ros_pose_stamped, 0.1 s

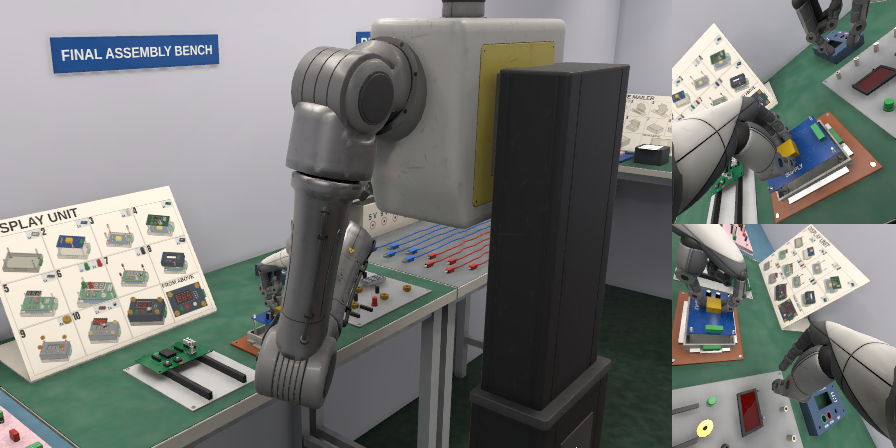R 506 -151 910, 0 0 -100, 64 76 0, 7, tips 16 34 134, 17 67 135, 7 47 80, -11 43 71. L 420 20 872, 3 2 -100, -100 1 -3, 21, tips 16 -32 134, 26 -69 135, 6 -69 135, -12 -47 60. Base. Camera -497 898 1418, 64 -72 -28, -75 -66 0
right_pose: {position: {x: 0.5059, y: -0.1514, z: 0.9103}, orientation: {x: -0.343, y: -0.939, z: -0.002, w: 0.001}}
right_gripper: {position: 0.0075}
right_thumb: {thumb_x: 0.0157, thumb_y: 0.0336, thumb_z: 0.1344}
right_index: {index_x: 0.0169, index_y: 0.0671, index_z: 0.1355}
right_middle: {middle_x: 0.0067, middle_y: 0.0474, middle_z: 0.0804}
right_ring: {ring_x: -0.0111, ring_y: 0.0434, ring_z: 0.0714}
left_pose: {position: {x: 0.4204, y: 0.0203, z: 0.8716}, orientation: {x: -0.704, y: 0.710, z: -0.004, w: 0.016}}
left_gripper: {position: 0.0208}
left_thumb: {thumb_x: 0.0156, thumb_y: -0.0322, thumb_z: 0.1337}
left_index: {index_x: 0.0257, index_y: -0.0692, index_z: 0.1349}
left_middle: {middle_x: 0.0065, middle_y: -0.0691, middle_z: 0.1352}
left_ring: {ring_x: -0.0116, ring_y: -0.0470, ring_z: 0.0602}
base: {forward: 0.0000, left: 0.0000, turn_left: 0.000}

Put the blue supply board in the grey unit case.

right_pose: {position: {x: 0.5060, y: -0.1514, z: 0.9103}, orientation: {x: -0.343, y: -0.939, z: -0.001, w: 0.001}}
right_gripper: {position: 0.0076}
right_thumb: {thumb_x: 0.0158, thumb_y: 0.0339, thumb_z: 0.1345}
right_index: {index_x: 0.0167, index_y: 0.0677, index_z: 0.1356}
right_middle: {middle_x: 0.0066, middle_y: 0.0473, middle_z: 0.0803}
right_ring: {ring_x: -0.0111, ring_y: 0.0434, ring_z: 0.0715}
left_pose: {position: {x: 0.4198, y: 0.0206, z: 0.8659}, orientation: {x: -0.704, y: 0.710, z: -0.004, w: 0.016}}
left_gripper: {position: 0.0060}
left_thumb: {thumb_x: 0.0146, thumb_y: -0.0512, thumb_z: 0.1277}
left_index: {index_x: 0.0238, index_y: -0.0602, index_z: 0.1324}
left_middle: {middle_x: 0.0065, middle_y: -0.0593, middle_z: 0.1317}
left_ring: {ring_x: -0.0111, ring_y: -0.0463, ring_z: 0.0603}
